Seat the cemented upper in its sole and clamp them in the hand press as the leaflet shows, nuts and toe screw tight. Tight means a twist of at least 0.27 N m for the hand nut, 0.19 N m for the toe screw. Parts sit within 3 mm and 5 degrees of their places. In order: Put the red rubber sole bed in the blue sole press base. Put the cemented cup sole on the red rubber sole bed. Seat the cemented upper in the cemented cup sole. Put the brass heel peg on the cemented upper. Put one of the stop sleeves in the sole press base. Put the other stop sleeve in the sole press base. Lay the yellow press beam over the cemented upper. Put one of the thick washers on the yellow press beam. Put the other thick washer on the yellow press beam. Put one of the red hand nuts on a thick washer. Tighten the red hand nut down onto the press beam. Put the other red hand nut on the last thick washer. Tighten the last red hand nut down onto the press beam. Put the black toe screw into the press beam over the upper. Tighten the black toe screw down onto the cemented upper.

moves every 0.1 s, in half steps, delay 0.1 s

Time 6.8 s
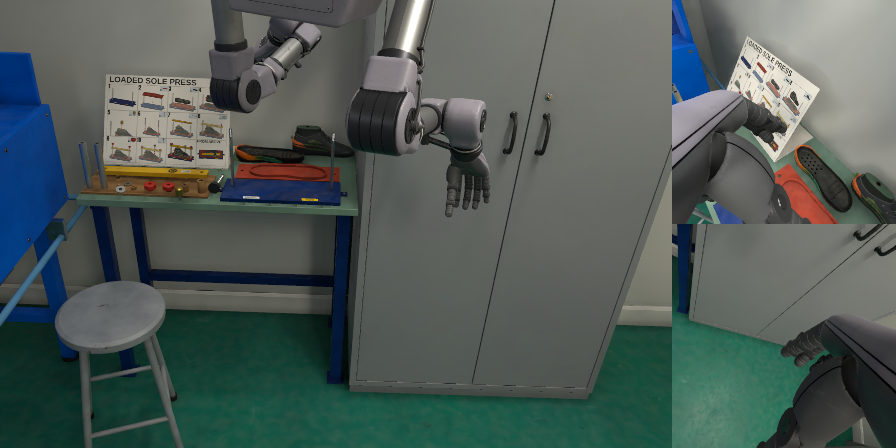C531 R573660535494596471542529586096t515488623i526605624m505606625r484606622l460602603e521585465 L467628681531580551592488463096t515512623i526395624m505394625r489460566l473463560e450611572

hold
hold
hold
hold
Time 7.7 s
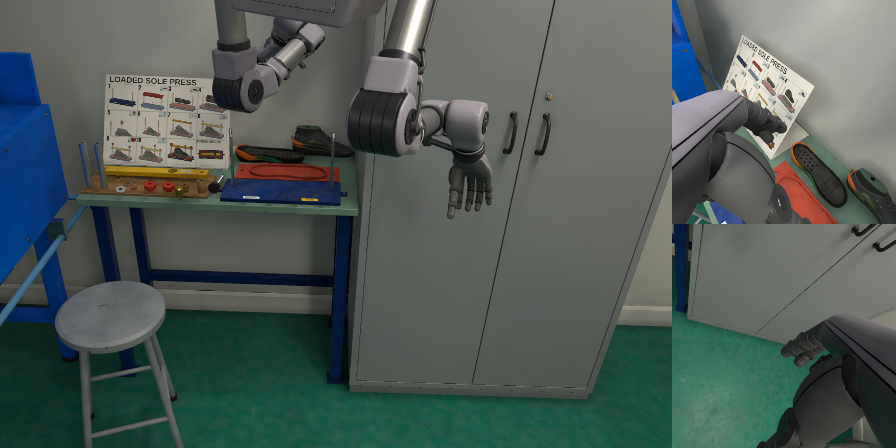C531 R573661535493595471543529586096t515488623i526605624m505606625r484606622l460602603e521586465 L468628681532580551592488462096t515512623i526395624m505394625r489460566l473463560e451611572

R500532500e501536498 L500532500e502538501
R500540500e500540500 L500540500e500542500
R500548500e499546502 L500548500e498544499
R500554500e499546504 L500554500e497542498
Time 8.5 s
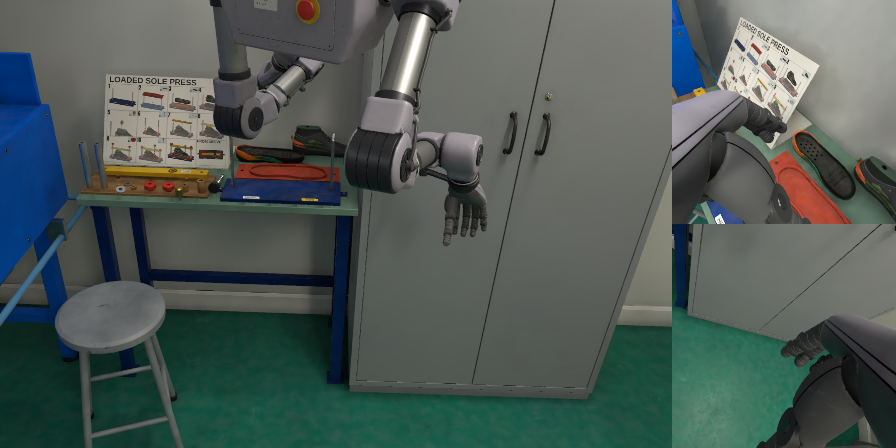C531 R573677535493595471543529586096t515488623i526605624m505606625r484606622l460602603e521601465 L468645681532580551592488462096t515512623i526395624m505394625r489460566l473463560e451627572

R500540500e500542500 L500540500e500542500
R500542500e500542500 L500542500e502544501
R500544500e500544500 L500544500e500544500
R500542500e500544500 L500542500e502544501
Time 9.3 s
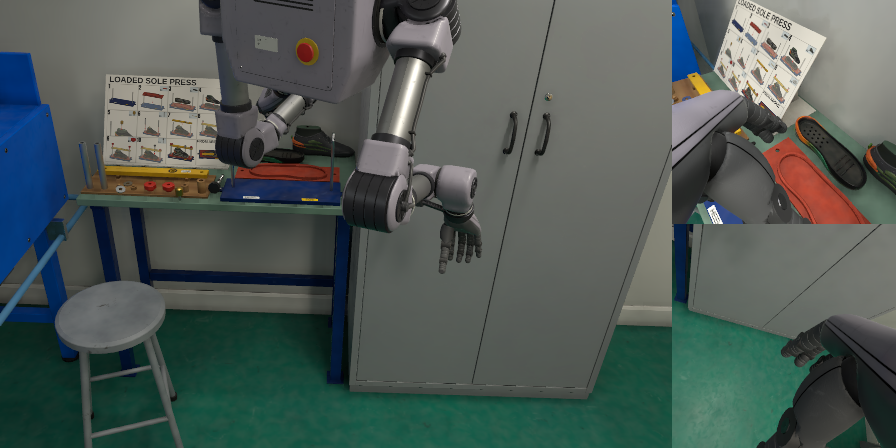C531 R573696535493595471543529586096t515488623i526605624m505606625r484606622l460602603e521619465 L468664681532580551592488462096t515512623i526395624m505394625r489460566l473463560e451645572

R500544500e500544500 L500544500e500544500
R500544500e500544500 L500544500e500544500
R500546500e500544500 L500546500e500544500
R500544500e500544500 L500544500e500544500
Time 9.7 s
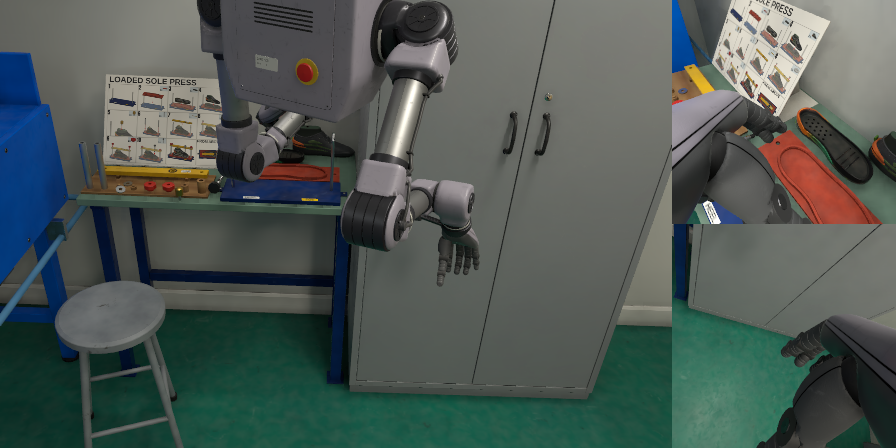C531 R573705535493595471543529586096t515488623i526605624m505606625r484606622l460602603e521628465 L468673681532580551592488462096t515512623i526395624m505394625r489460566l473463560e451653572

R500542500e500544500 L500542500e500544500
R500544500e500544500 L500542500e500544500
R500542500e500542500 L500542500e500544500
R500544500e500544500 L500544500e500544500
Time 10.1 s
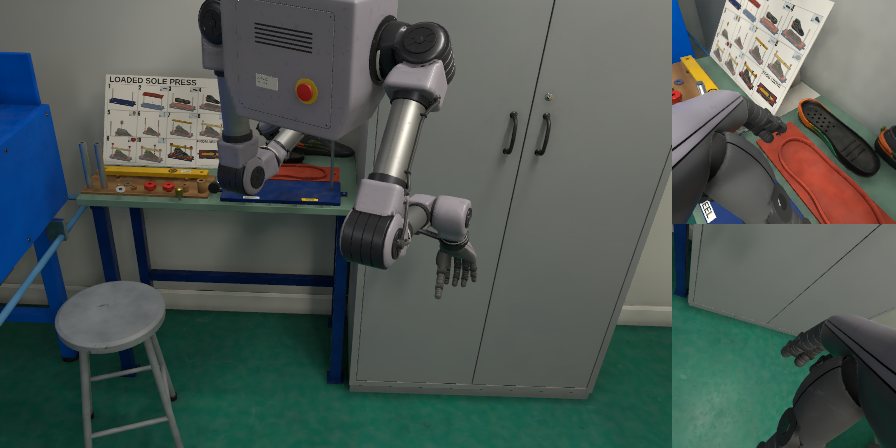C531 R573714535493595471543529586096t515488623i526605624m505606625r484606622l460602603e521637465 L468682681532580551592488462096t515512623i526395624m505394625r489460566l473463560e451662572

R500540500e500542500 L500542500e502542501
R500544500e500542500 L500544500e500542500
R500542500e500542500 L500542500e500542500
R500540500e501542498 L500540500e502542501
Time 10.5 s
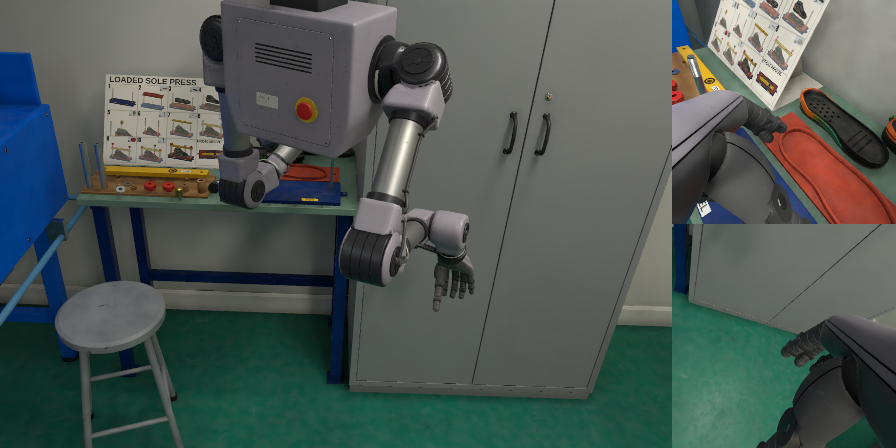C531 R573723535493595471543529586096t515488623i526605624m505606625r484606622l460602603e521646465 L468691681532580551592488462096t515512623i526395624m505394625r489460566l473463560e451671572

R500536500e500542497 L500534500e503544502
R500528500e501536496 L500526500e503540502
R500516500e500522497 L500516500e503526502
R500506500 L500508500
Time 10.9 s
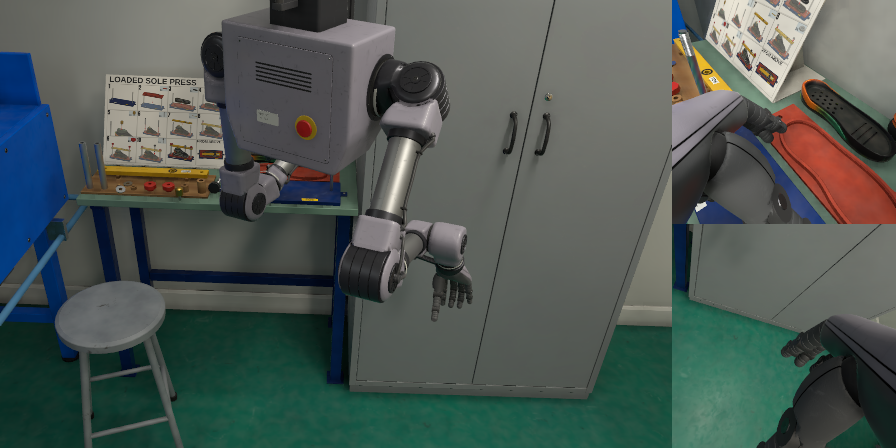C531 R573730535493595471543529586096t515488623i526605624m505606625r484606622l460602603e521655465 L468697681532580551592488462096t515512623i526395624m505394625r489460566l473463560e451680572

hold
hold
L503510512496512509500t500497501i500503501m500503500
L505516526492526517500t500496501i500502500m500502500
L506520535490532520500t500483504i499508502m500509501r500499498l500500498
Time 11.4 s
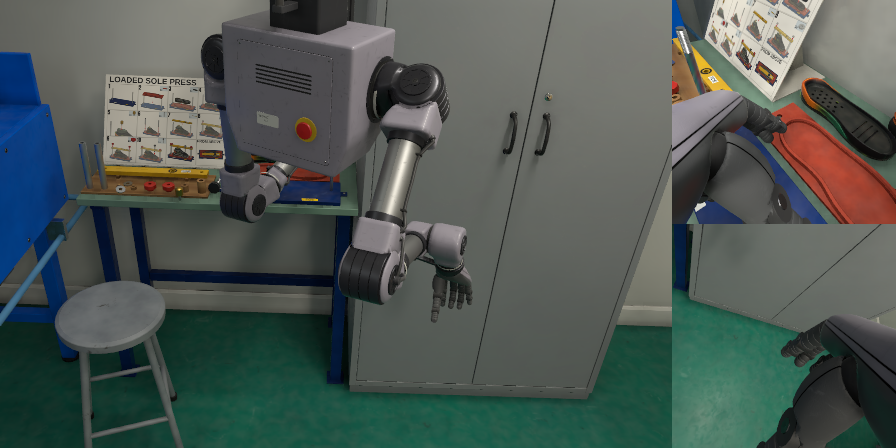C531 R573730535493595471543529586096t515488623i526605624m505606625r484606622l460602603e521655465 L468698681531581550591489460096t515512623i526395625m505394625r489460566l473463560e451681573

L505518534490532520500t500499500i500502500m500502500r500499500l500500499
L506518529489532522500t500501500m500501500
L506518529490534520500r500500501l500500501
L506518532490534520500i500499500
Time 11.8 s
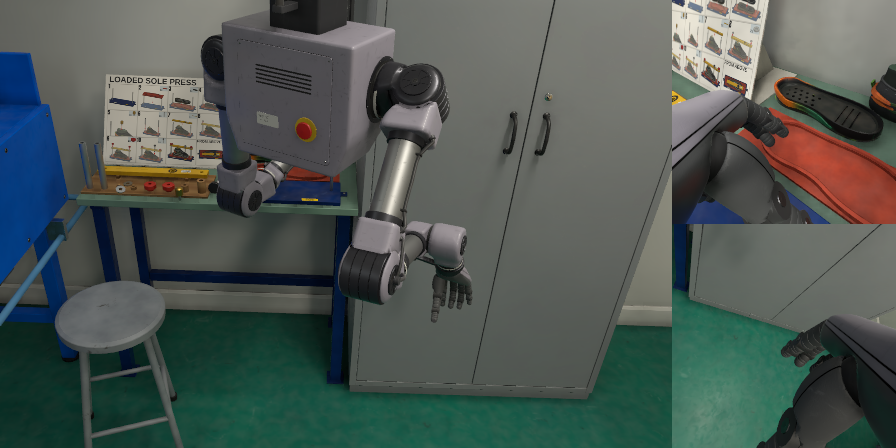C531 R573730535493595471543529586096t515488623i526605624m505606625r484606622l460602603e521655465 L469702687529589536581498441091t515505625i525400626m505399626r489459566l473463559e448681581

L505518534491534518500
L504516531491534518500
L503516530491534518500
L503516530491532518500
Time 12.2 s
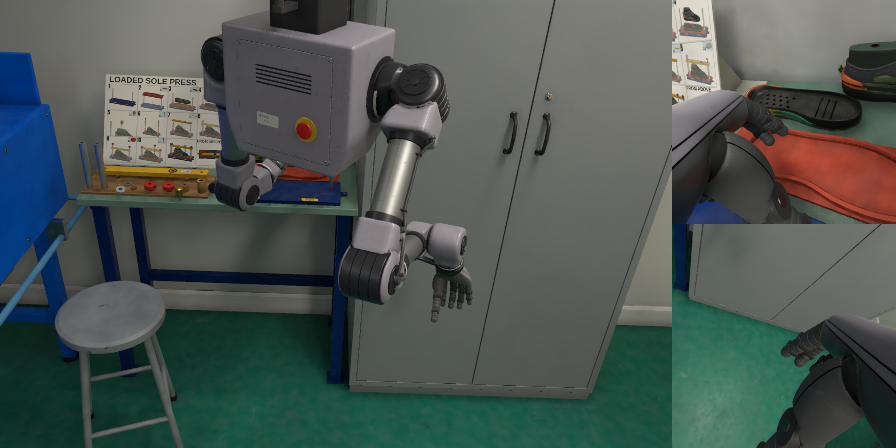C531 R573730535493595471543529586096t515488623i526605624m505606625r484606622l460602603e521655465 L470706693524594523564503423094t515508624i526399625m505398626r489459566l473463560e446681588

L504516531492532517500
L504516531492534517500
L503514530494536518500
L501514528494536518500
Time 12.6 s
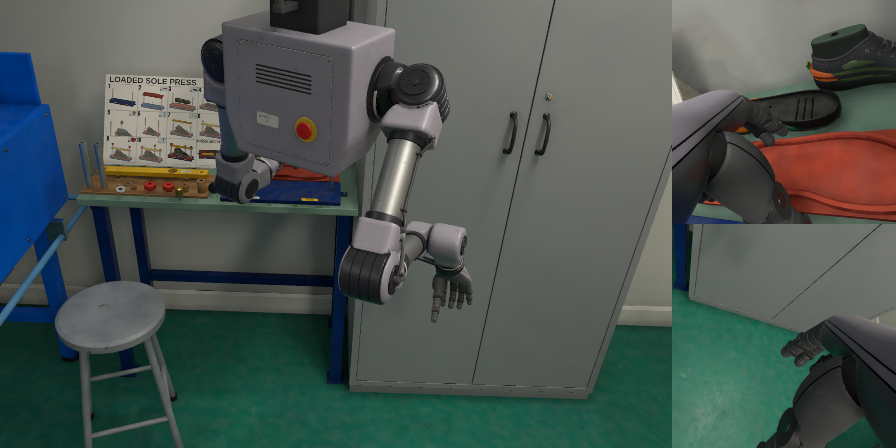C531 R573730535493595471543529586096t515488623i526605624m505606625r484606622l460602603e521655465 L470710699516598513543505410094t515508624i525399625m505398626r489459566l473463560e444680595

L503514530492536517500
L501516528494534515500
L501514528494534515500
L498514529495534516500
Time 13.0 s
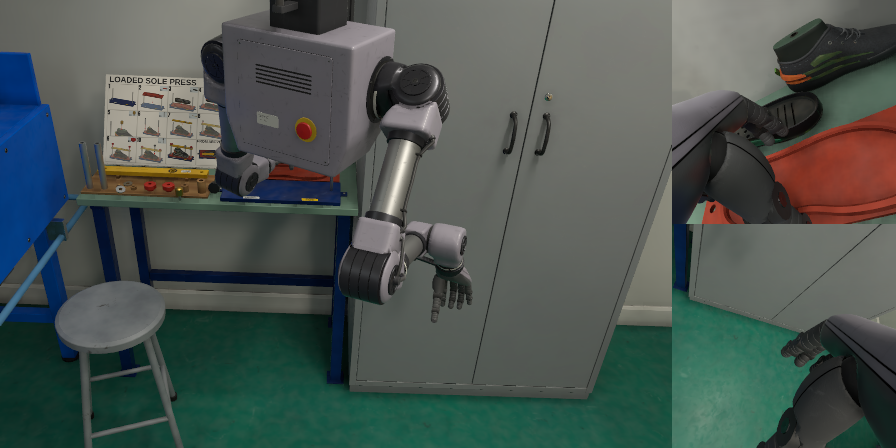C531 R573730535493595471543529586096t515488623i526605624m505606625r484606622l460602603e521655465 L470713705506600505518504402094t515508624i525399625m505398626r489459566l473463560e444678602

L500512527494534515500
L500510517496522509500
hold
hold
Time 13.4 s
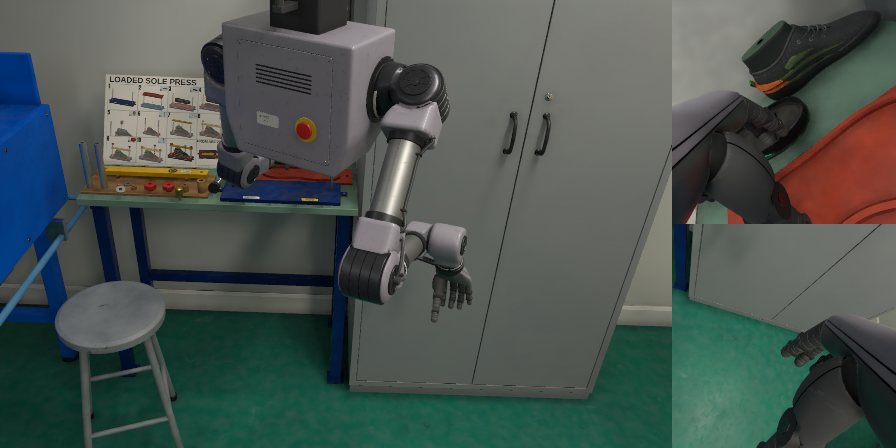C531 R573730535493596471543529586096t515488623i526605624m505606625r484606622l460602603e521655465 L470715710496600501496500400094t515508624i525399625m505398626r489459566l473463560e444676609

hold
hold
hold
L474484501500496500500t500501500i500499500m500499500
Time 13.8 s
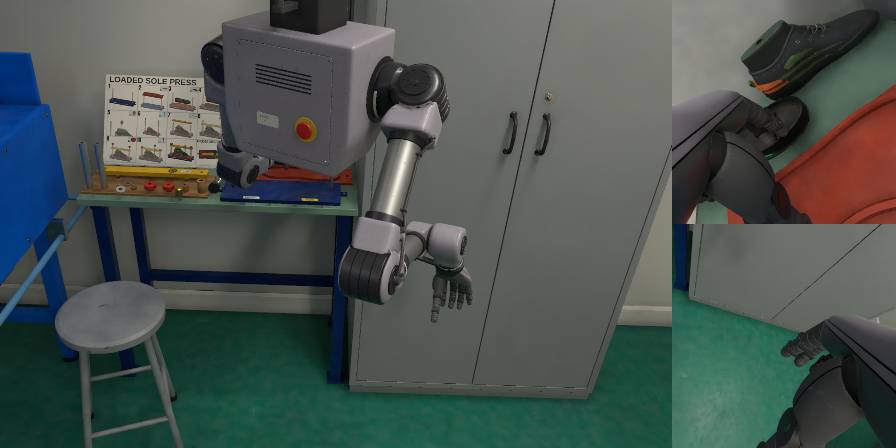C531 R573730535493595471543529586096t515488623i526605624m505606625r484606622l460602603e521655465 L470716710496600501496500400094t515508624i525399625m505398626r489459566l473463560e444676609

L449468504500492500500
L432458507500490500500
L438462506500490500500
L462476504500492500500
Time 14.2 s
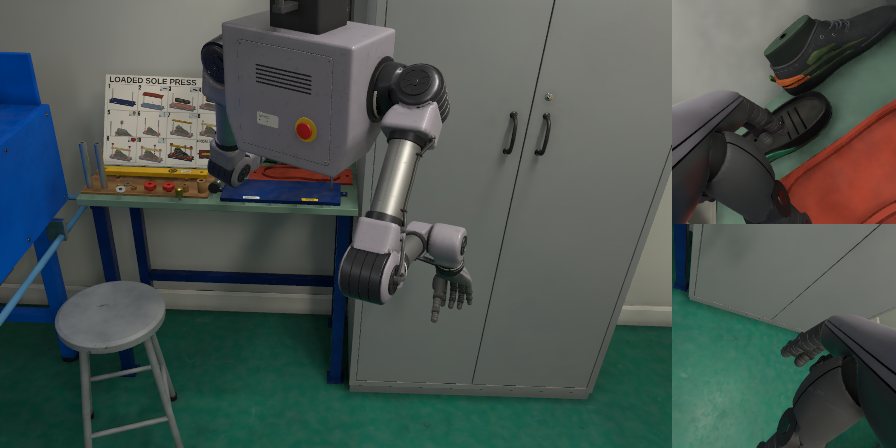C531 R573730535493595471543529586096t515488623i526605624m505606625r484606622l460602603e521655465 L461710710496600501501501400096t515509624i526398625m505398626r489459566l473463560e436675610

hold
hold
hold
hold
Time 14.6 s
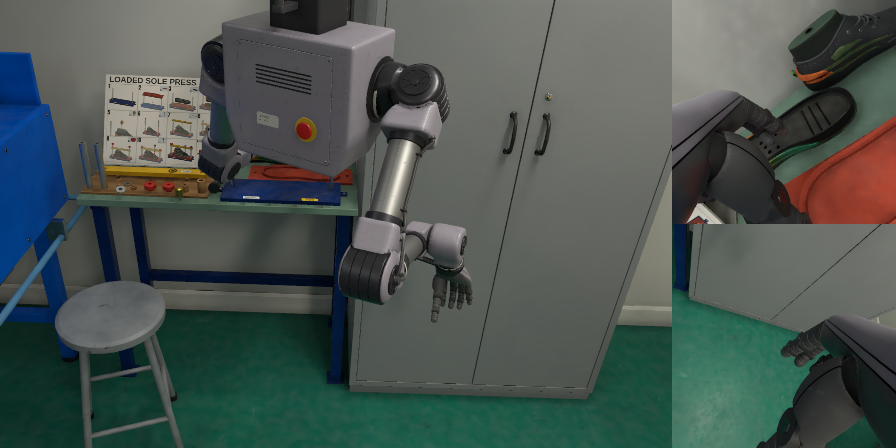C531 R573730535493595471543529586096t515488623i526605624m505606625r484606622l460602603e521655465 L457707711496600501504501400096t515509624i526398625m505398626r489459566l473463560e432673611

hold
L498500499
hold
hold
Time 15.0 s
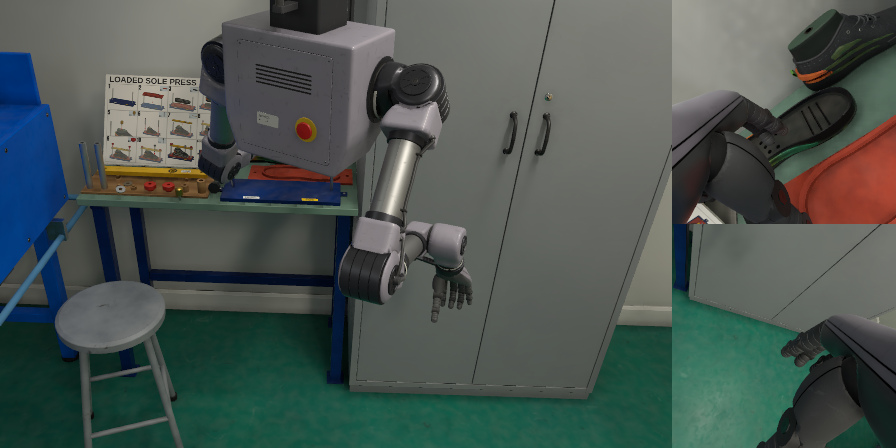C531 R573730535493595471543529586096t515488623i526605624m505606625r484606622l460602603e521655465 L456707711496600501504501400096t515509624i526398625m505398626r489459566l473463560e432673611

hold
hold
R500496500 L499496502
R500482500e500482500 L499484502e499482502
R500466500e500464500 L500466500e499464502
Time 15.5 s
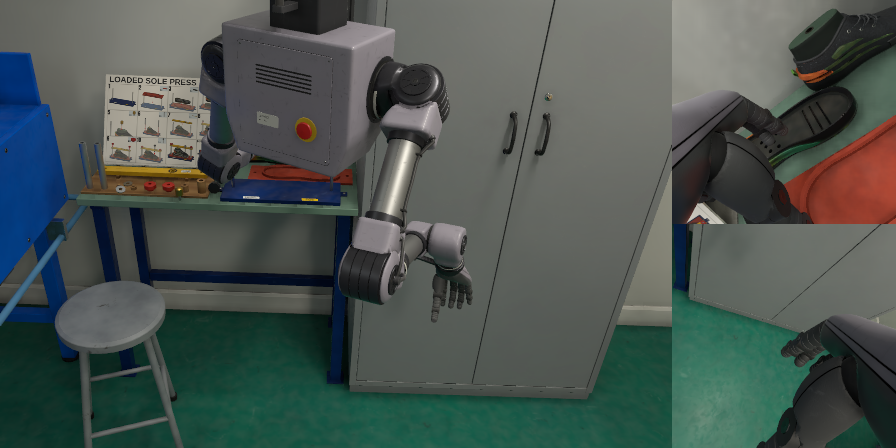C531 R573730535493595471543529586096t515488623i526605624m505606625r484606622l460602603e521655465 L456707711496600500504501400096t515509624i526398625m505398626r489459566l473463560e431673611

R500450500e501452498 L500450500e499452502
R500444500e502452497 L500444500e498454503
R500450500e501456498 L500450500e499456504
R500456500e500456500 L500454500e500456503
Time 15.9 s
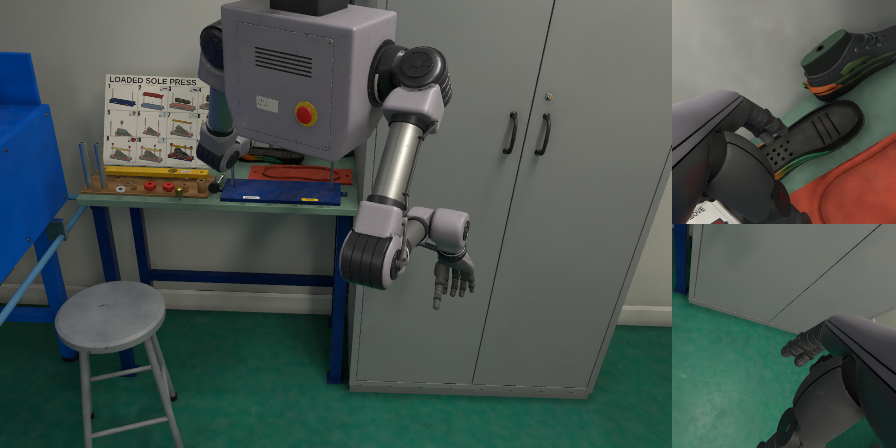C531 R573719535493595471543529586096t515488623i526605624m505606625r484606622l460602603e521647464 L456697711496600501504501400096t515509624i526398625m505398626r489459566l473463560e431665611

R500464500e500458503 L500462500e500458500
R500472500e499462504 L500472500e501460498
hold
hold
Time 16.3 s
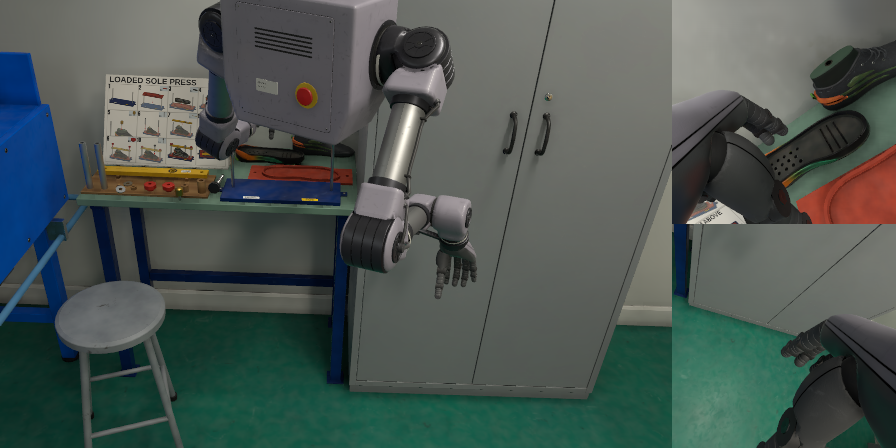C531 R573713535493595471543529586096t515488623i526605624m505606625r484606622l460602603e521639465 L456690711496600500504501400096t515509624i526398625m505398626r489459566l473463560e431657611

hold
hold
R500498500 L500498500
B499501497
B497504486
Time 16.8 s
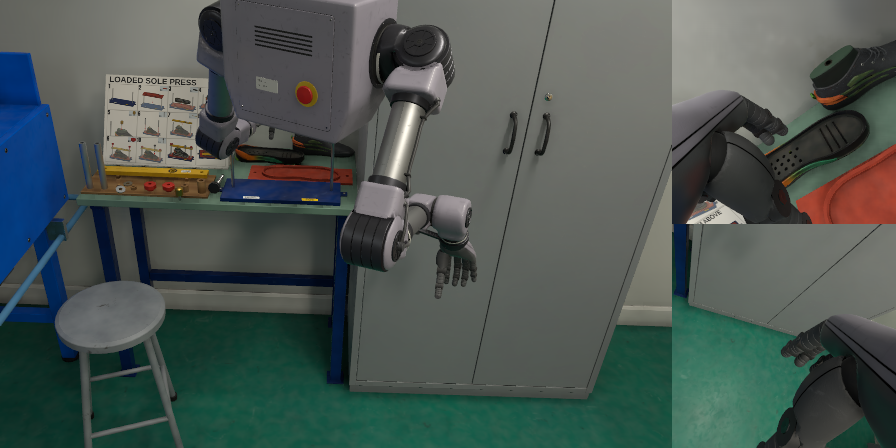C531 R573713535493595471543529586096t515488623i526605624m505606625r484606622l460602603e521638465 L456690711496600500504501400096t515509624i526398625m505398626r489459566l473463560e431656611

B494508467
B491512450
B489515438
B489516436
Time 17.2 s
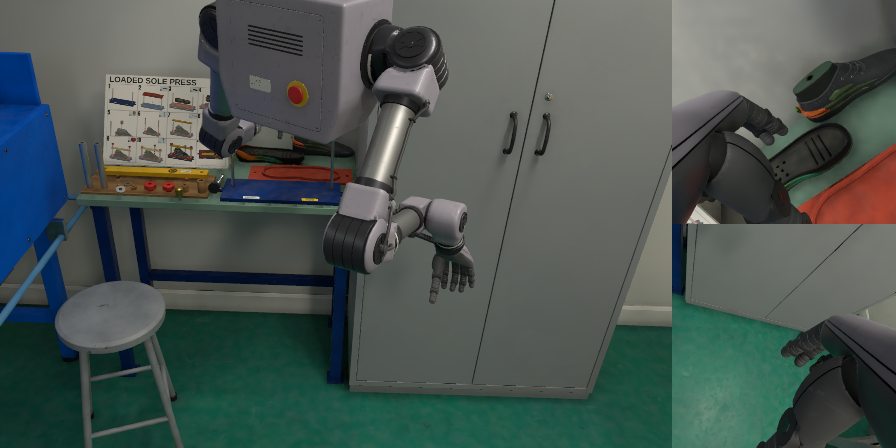C531 R569713528491595472549529582096t515488623i526605624m505606625r484606622l460602603e511638462 L467690713496600501496501400096t515509624i526398625m505398626r489459566l473463560e434656615

B490514442
B492511455
B495507473
hold
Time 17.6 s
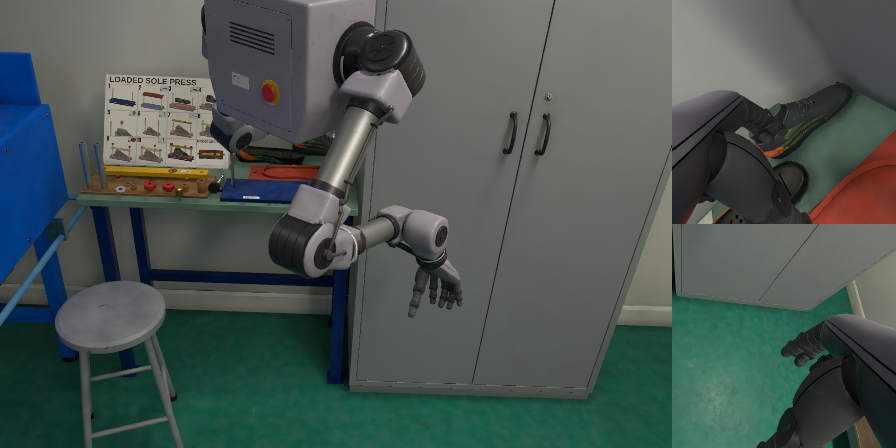C531 R558713515487596474562529573096t515488623i526605624m505606625r484606622l460602603e491638459 L488690714496600501480501402096t515509624i526398625m505398626r489459566l473463560e439656622

hold
hold
hold
hold
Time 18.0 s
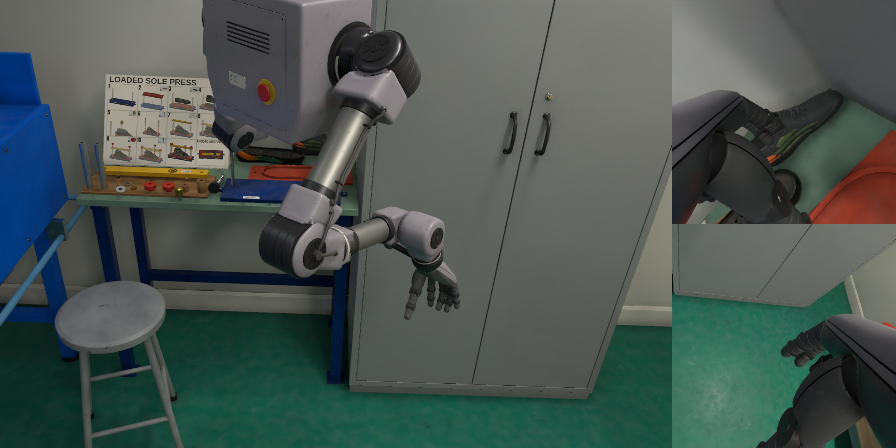C531 R557713514486595474563529572096t515488623i526605624m505606625r484606622l460602603e489638459 L490690714497600501478501402096t515509624i526398625m505398626r489459566l473463560e440656623

hold
hold
L488532493500496500500
L474566485500490500500
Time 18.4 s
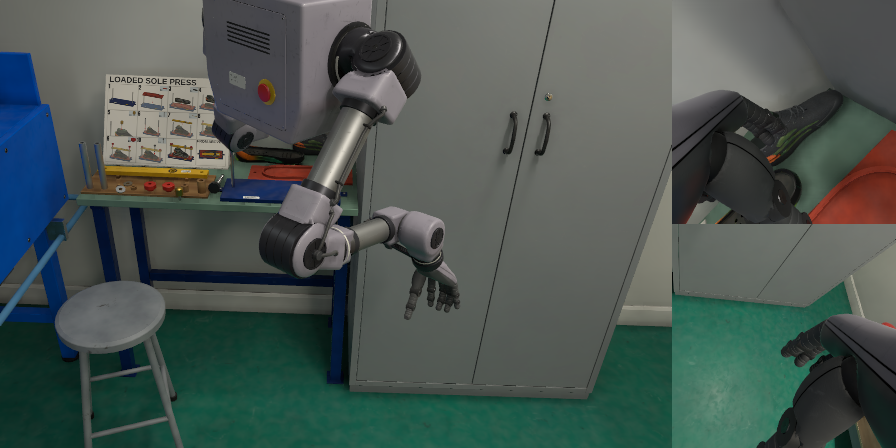C531 R557713514486595474563529572096t515488623i526605624m505606625r484606622l460602603e489638459 L490690714497600502478501402096t515509624i526398625m505398626r489459566l473463560e440656623

L465584476500486500500
L465582476500484500500
L468582479500482500500
L477576480500482500500
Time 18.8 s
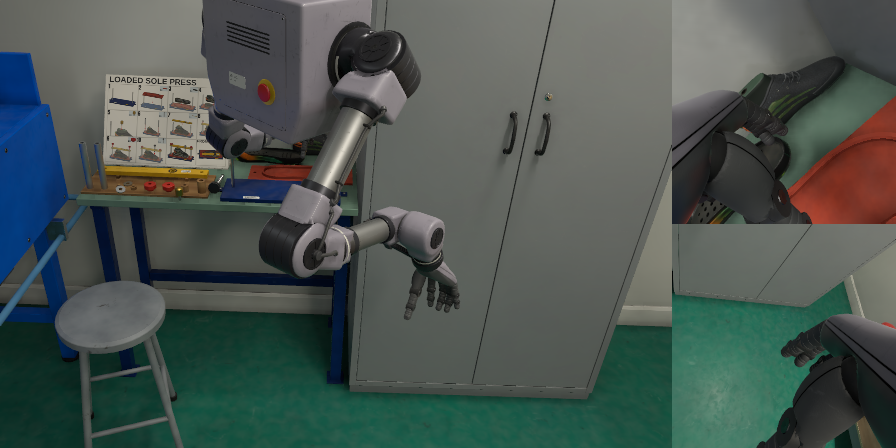C531 R557713513486595474563529572096t515488623i526605624m505606625r484606622l460602603e489638459 L483707709496600501488500401096t515509624i526398625m505397626r489459566l473463560e437658617

L488554486500486500500
L496520495
hold
hold
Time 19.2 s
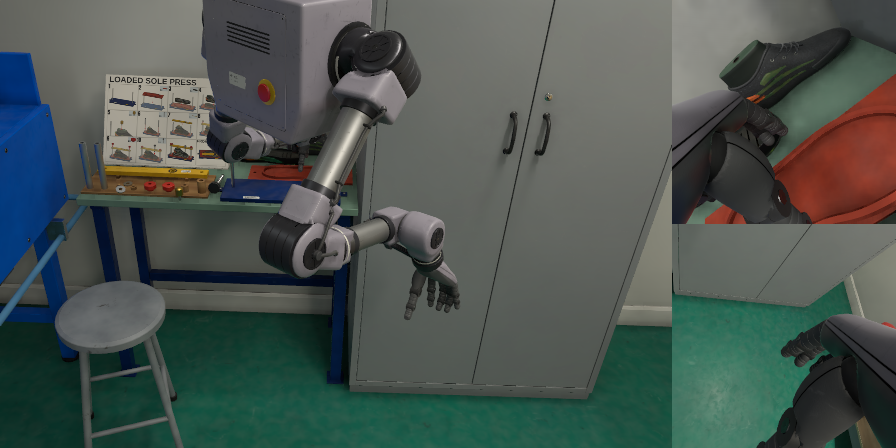C531 R557713513486595474563529572096t515488623i526605624m505606625r484606622l460602603e488638459 L481716707497600501496500400096t515509624i526398625m505397626r489459566l473463560e438660614

hold
hold
L502500501
hold
L503500500
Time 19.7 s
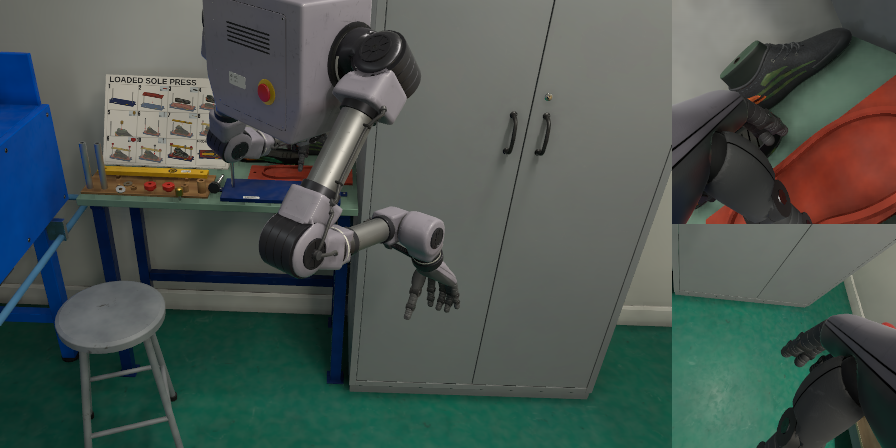C531 R557713514486595474563529572096t515488623i526605624m505606625r484606622l460602603e489638459 L481715707497600501496500400096t515509624i526398625m505397626r489459566l473463560e438660614

hold
hold
hold
L500514500
L498528499
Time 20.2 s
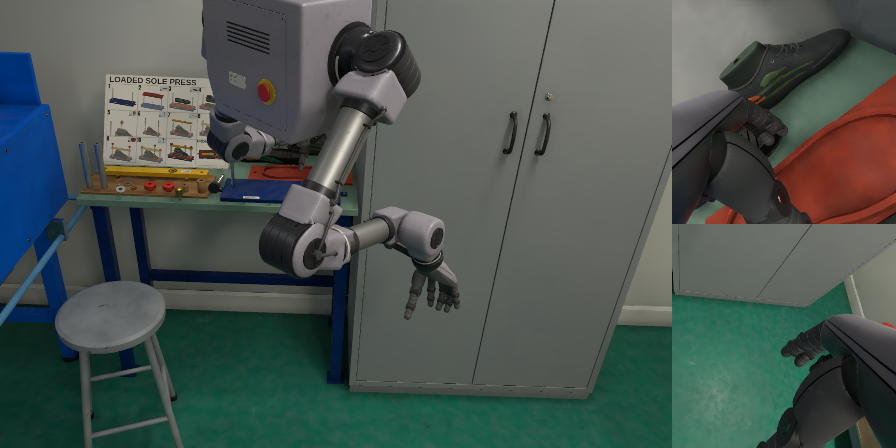C531 R557713514486595474563529572096t515488623i526605624m505606625r484606622l460602603e489638459 L481715707496600501496500400096t515509624i526398625m505397626r489459566l473463560e438660614

L498534499
L497532500
L499526502
L500520500
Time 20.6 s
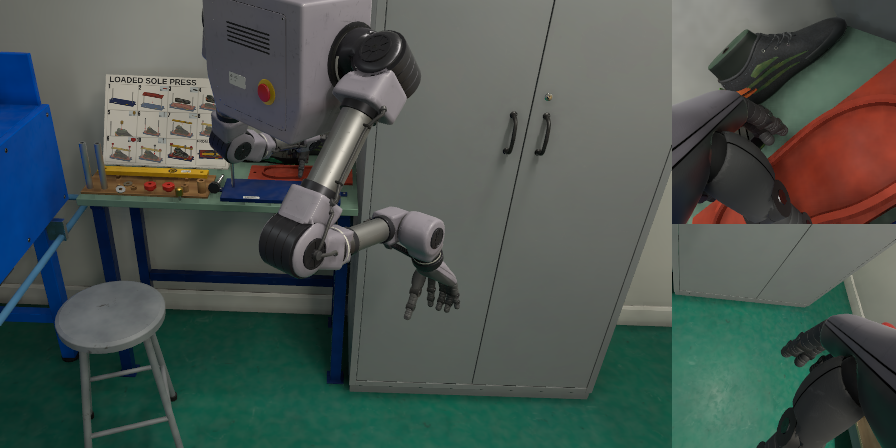C531 R557713513486595474563529572096t515488623i526605624m505606625r484606622l460602603e489638459 L481722707496600500496500400096t515509624i526398625m505397626r489459566l473463560e440660613

L500512500
hold
hold
Lt500498500i500501500m500501500
